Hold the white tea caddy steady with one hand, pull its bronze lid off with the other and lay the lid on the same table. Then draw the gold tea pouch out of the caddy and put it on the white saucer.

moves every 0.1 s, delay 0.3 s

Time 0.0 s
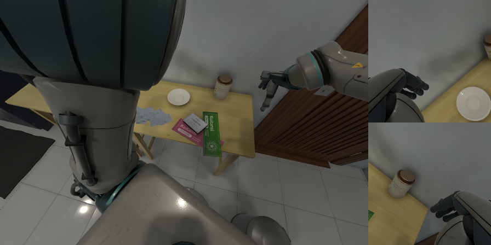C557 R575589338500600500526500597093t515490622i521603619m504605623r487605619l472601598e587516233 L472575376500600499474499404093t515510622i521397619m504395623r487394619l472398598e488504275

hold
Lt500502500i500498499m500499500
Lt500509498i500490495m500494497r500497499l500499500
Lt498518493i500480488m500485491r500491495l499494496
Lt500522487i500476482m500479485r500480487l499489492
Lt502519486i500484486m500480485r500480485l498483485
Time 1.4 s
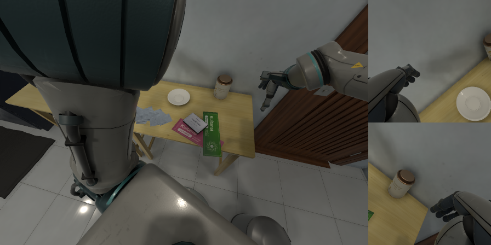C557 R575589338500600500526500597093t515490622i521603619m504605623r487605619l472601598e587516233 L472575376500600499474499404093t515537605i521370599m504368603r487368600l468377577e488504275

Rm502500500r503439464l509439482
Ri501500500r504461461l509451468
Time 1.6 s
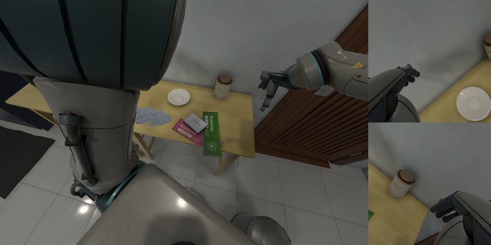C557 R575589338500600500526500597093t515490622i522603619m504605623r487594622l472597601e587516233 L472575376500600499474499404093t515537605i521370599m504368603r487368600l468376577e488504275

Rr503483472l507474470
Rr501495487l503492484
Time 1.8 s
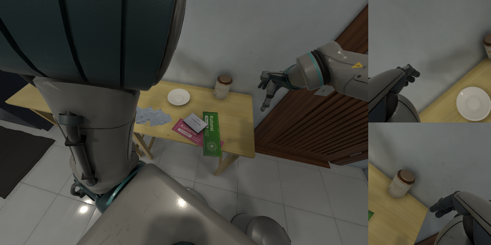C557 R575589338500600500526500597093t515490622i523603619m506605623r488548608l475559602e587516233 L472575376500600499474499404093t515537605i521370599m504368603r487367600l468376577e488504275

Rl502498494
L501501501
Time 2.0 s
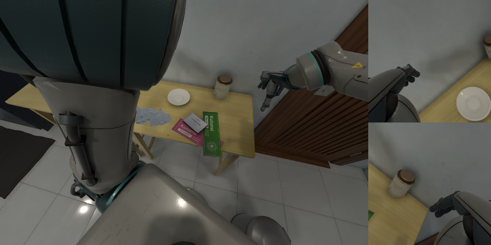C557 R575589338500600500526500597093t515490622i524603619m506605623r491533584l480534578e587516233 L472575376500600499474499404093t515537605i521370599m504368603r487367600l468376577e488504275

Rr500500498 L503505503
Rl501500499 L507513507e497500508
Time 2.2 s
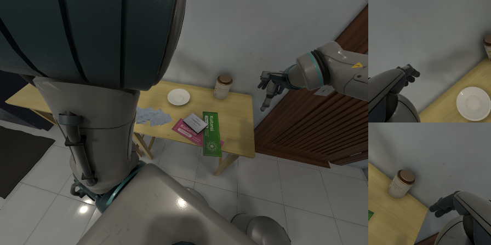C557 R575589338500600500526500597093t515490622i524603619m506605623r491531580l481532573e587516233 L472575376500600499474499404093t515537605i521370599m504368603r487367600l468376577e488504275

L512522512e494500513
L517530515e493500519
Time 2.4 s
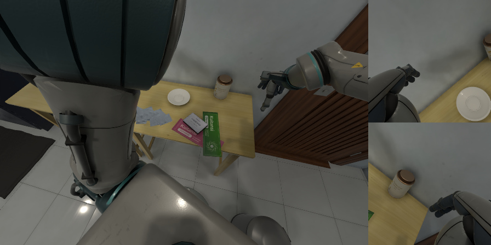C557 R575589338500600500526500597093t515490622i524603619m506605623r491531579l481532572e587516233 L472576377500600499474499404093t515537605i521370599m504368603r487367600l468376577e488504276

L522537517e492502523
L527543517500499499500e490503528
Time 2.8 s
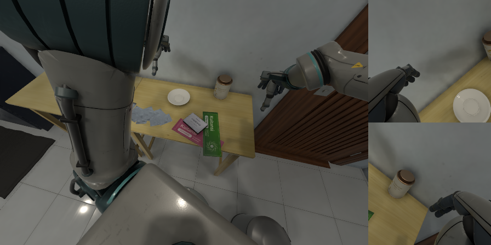C557 R575589338500600500526500597093t515490622i524603619m506605623r491532578l482532571e587516233 L479588383500600499474499404093t515537605i521370599m504368603r487367600l468376577e486505283

L541549509502497497500e483510535
L544546506503496495500e481512536
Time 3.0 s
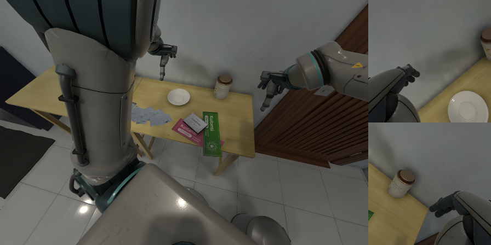C557 R575589338500600500526500597093t515490622i524603619m506605623r491532578l482532571e587516233 L486598386501600499475499403093t515537605i521370599m504368603r487367600l468376577e483506290

L544541502503495494500
L543535499503493493500
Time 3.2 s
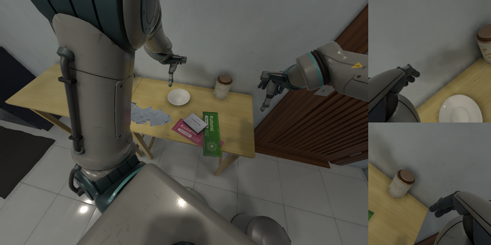C557 R575589338500600500526500597093t515490622i524603619m506605623r491532578l482532571e587516233 L495609388503600499477500403093t515537605i521370599m504368603r487367600l468376577e480508298

L540527497503491492500e476519533
L536519497503489492500e475520531
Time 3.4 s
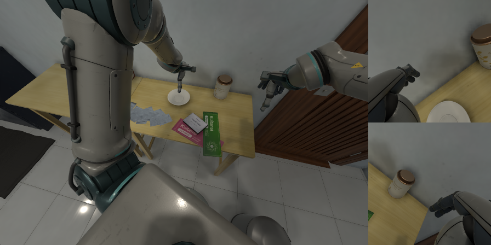C557 R575589338500600500526500597093t515490622i524603619m506605623r491532578l482532571e587516233 L504618389507600502480503402093t515537605i521370599m504368603r487367600l468376577e477511305

L530511497502488493500e476521527
L524505498502487493500e478521523
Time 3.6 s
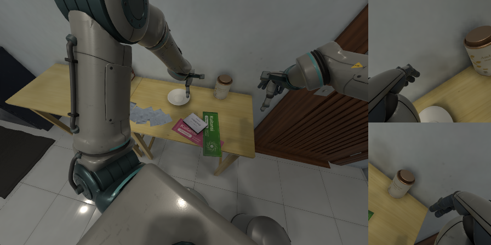C557 R575589338500600500526500597093t515490622i524603619m506605623r491532578l482532571e587516233 L514624389513599504487506401093t515537605i521370599m504368603r487367600l468376577e473515312

L518501498501487493500e480520520
L512499499500488494500e483517516
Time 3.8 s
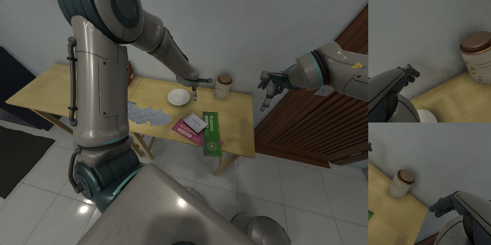C557 R575589338500600500526500597093t515490622i524603619m506605623r491532578l482532571e587516233 L520627388517598507497508400093t515537605i521370599m504368603r487367600l468376577e468519318

L508498500500489495500e486515513
L505497500500491496500e488513509
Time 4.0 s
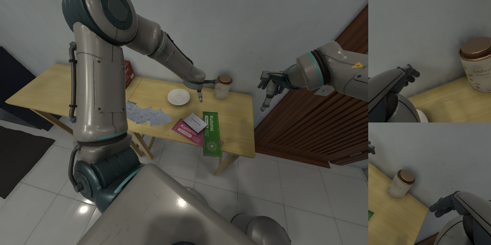C557 R575589338500600500526500597093t515490622i524603619m506605623r491532578l482532571e587516233 L525627388522597510507509401093t515537605i521370599m504368603r487367600l468376577e463524322

L502497501500493497500e491509506
L501498500500495498500
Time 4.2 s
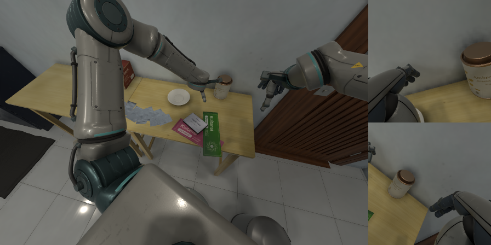C557 R575589338500600500526500597093t515490622i524603619m506605623r491532578l482532571e587516233 L527626388524596512516509402093t515537605i521370599m504368603r487367600l468376577e460527325

hold
hold
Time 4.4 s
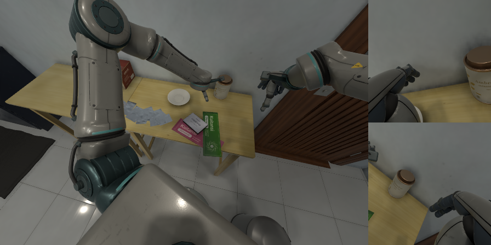C557 R575589338500600500526500597093t515490622i524603619m506605623r491532578l482532571e587516233 L527625388526596514522508403093t515537605i521370599m504368603r487367600l468376577e458529326

L500500500
hold
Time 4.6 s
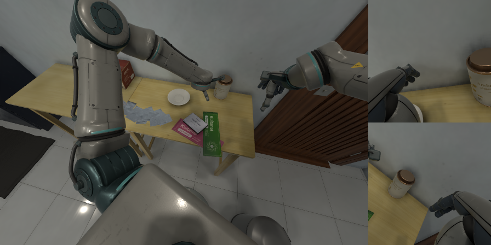C557 R575589338500600500526500597093t515490622i524603619m506605623r491532578l482532571e587516233 L527625388526595514524508403093t515537605i521370599m504368603r487367600l468376577e459529326

Lt500498501i500503502m500502502r500504503l501502503
L501501501501499497500t500491508i500512511m500512511r500513511l503509511
L504503501503496494500t500488509r500513511l503509511
L506506501505494491500t500488509i500512510m500512510r500512510l502510510
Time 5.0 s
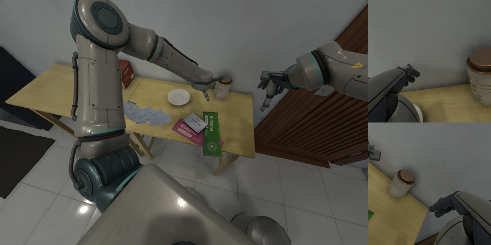C557 R575589338500600500526500597093t515490622i524603619m506605623r491532578l482532571e587516233 L527625388526595514524508403093t515537605i521370599m504368603r487368600l468376577e458529326

L507507501506493488500t500490506m500511508r500506504l501509508
L508508502506492486500t500491505i500507505m500506504r500506504l500504504e499515509
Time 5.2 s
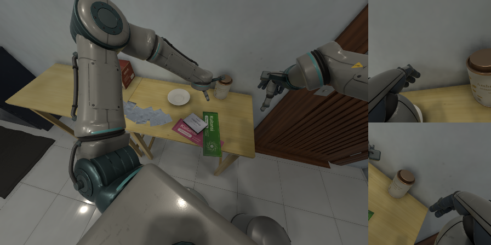C557 R575589338500600500526500597093t515490622i524603619m506605623r491532578l482532571e587516233 L528625389529594516525508404093t515532609i521376605m504374609r487375606l470381583e458530327

L508508502507491486500t500493504i500504503r500505503l500504503e502516510
L509508502507491486500t500488505i500510504m500505501
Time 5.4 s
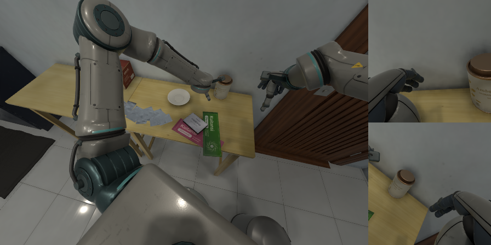C557 R575589338500600500526500597093t515490622i524603619m506605623r491532578l482532571e587516233 L530627389535591521531510405093t515525614i521383611m504381615r487382612l471387589e459532328

L509508501507491486500t500503497i500502501m500502501
L509508501507491486500t500503497
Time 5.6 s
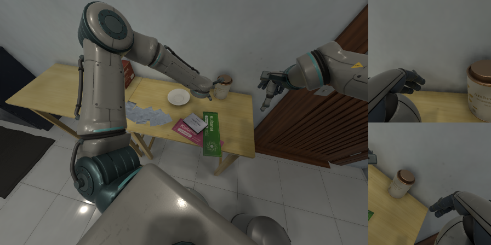C557 R575589338500600500526500597093t515490622i524603619m506605623r491532578l482532571e587516233 L532628390543586528538511408093t515519619i521387614m504386618r487385614l471390592e459536331

L509508502507491486500t500502498i500498499m500498499
L509508502507492486500t500480504i500510503m500506501
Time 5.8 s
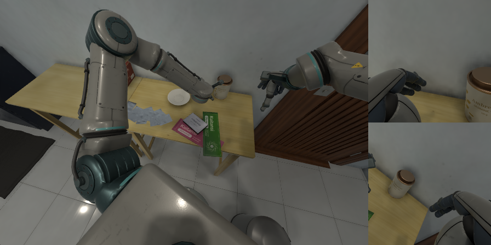C557 R575589338500600500526500597093t515490622i524603619m506605623r491532578l482532571e587516233 L534630390549580535545511412093t515513621i521391616m504388618r487387615l471392593e461539332

L510509502508492486500t500500501i500499500m500500501
L510508502508491485500t500504499i500498499
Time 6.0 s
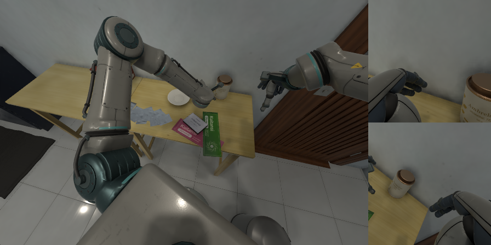C557 R575589338500600500526500597093t515490622i524603619m506605623r491532578l482532571e587516233 L536631391554572543552511415093t515517618i521390615m504388619r487388615l471392594e464542334

L510509501507491485500m500497500
L510508501507491486500i500498499
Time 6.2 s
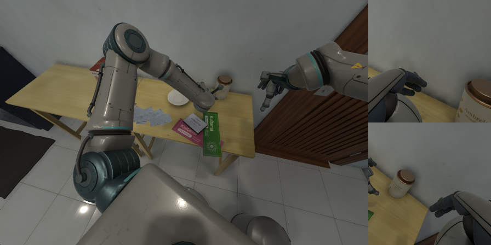C557 R575589338500600500526500597093t515490622i524603619m506605623r491532578l482532571e587516233 L538632392559564550558509419093t515508621i521395617m504390619r487388615l471392594e468546335

L509508502507492487500
L508507502506493489500
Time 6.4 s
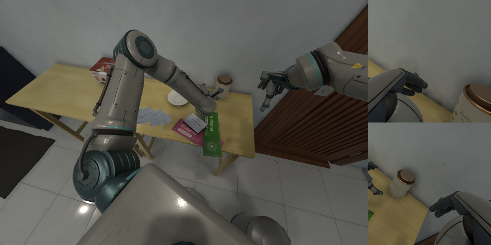C557 R575589338500600500526500597093t515490622i524603619m506605623r491532578l482532571e587516233 L540634392562554557565507424093t515514619i521391616m504388619r487388615l471392594e472550336

L506505501504495492500
L503503500502497495500
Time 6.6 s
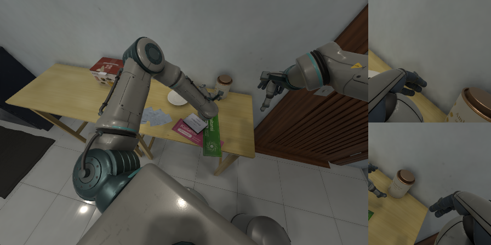C557 R575589338500600500526500597093t515490622i524603619m506605623r491532578l482532571e587516233 L542635393563544564570504429093t515516618i521390615m504388619r487388615l471392594e477554336

L501501500
hold
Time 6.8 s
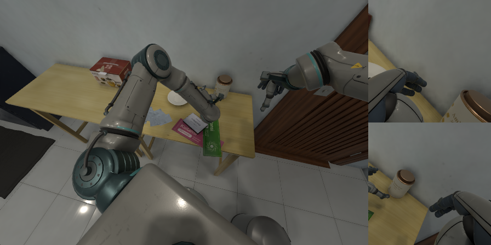C557 R575589338500600500526500597093t515490622i524603619m506605623r491532578l482532571e587516233 L544637394563537569574501432093t515517618i521389615m504388619r487388615l471392594e480557336

hold
L508503509
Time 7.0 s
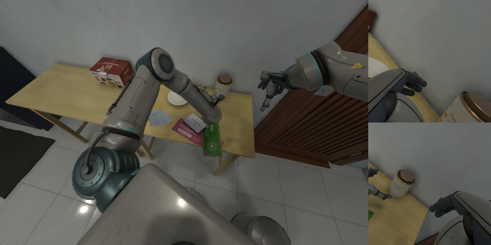C557 R575589338500600500526500597093t515490622i524603619m506605623r491532578l482532571e587516233 L544637394562534570575499434093t515517618i521389615m504388619r487388615l471392594e480558336

L517507519
L525511527
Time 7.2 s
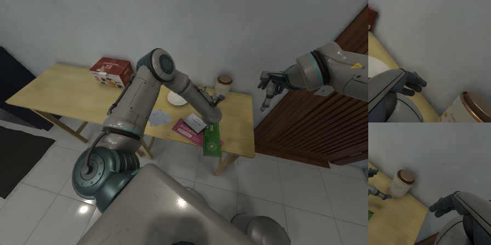C557 R575589338500600500526500597093t515490622i524603619m506605623r491532578l482532571e587516233 L544637394562534570575499434093t515517618i521389615m504388619r487388615l471392594e481558336

L528512531
L526510529
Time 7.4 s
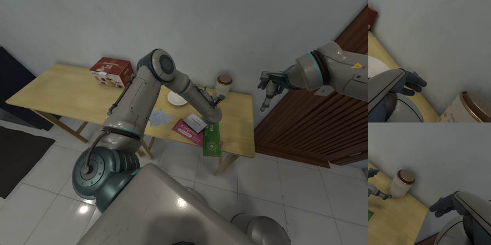C557 R575589338500600500526500597093t515490622i524603619m506605623r491532578l482532571e587516233 L547638397562534570575500434093t515517618i521389615m504388619r487388615l471392594e483561336

L522508524
L517505519
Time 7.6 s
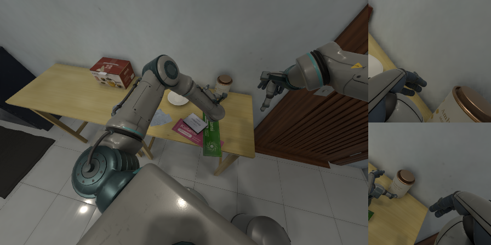C557 R575589338500600500526500597093t515490622i524603619m506605623r491532578l482532571e587516233 L552640403562534570575500434093t515517618i521389615m504388619r487388615l471392594e486567335

L513502514
L508501508
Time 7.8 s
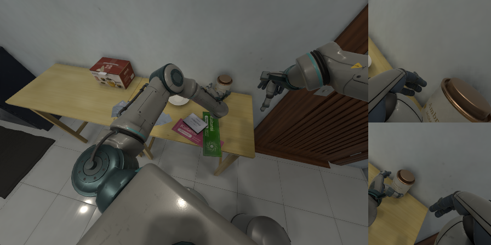C557 R575589338500600500526500597093t515490622i524603619m506605623r491532578l482532571e587516233 L557643409562534570575500434093t515517618i521389615m504388619r487388615l471392594e490573334

hold
L500500500
